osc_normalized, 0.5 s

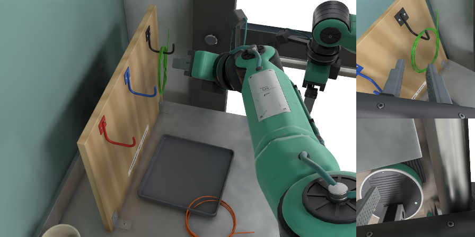R 483 -312 981, 0 1 -100, 0 -100 -1, 110. L 739 -158 1139, 76 -42 -49, -65 -55 -53, 32. Camera 530 454 1728, 23 -61 -76, -94 -33 -2

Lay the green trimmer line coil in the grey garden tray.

[0.000, 0.000, 0.000, 0.000, 0.000, 0.000, -1.00, 0.349, -0.134, -0.218, 0.001, -0.004, 0.029, 0.43]
